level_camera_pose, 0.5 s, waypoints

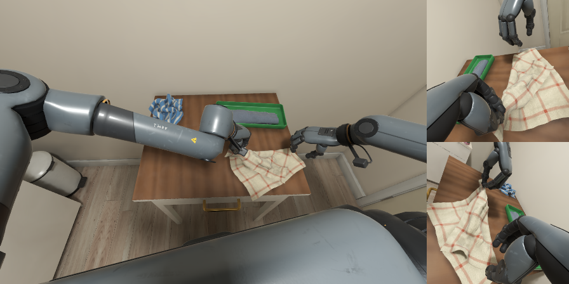R 317 533 313, -3 100 3, -83 -4 55, 34, tips 17 22 123, 26 72 125, 6 72 124, -15 73 121. L 82 522 308, -5 99 -13, -69 -13 -72, 0, tips 17 -44 121, 24 -53 123, 6 -56 123, -13 -52 121. Base. Head -13 56. Camera 1439, 0 83 55, 100 0 0
R579633328497600503417496555034t500500500i500500500m500500500r500500500 L520631327495599487431487428000t500500500i500500500m500500500r500500500 B500500500 E500500

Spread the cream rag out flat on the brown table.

R579633328497600503416496555034 L513627339495599488431488428000t502494497i499504499m500502499r500498500
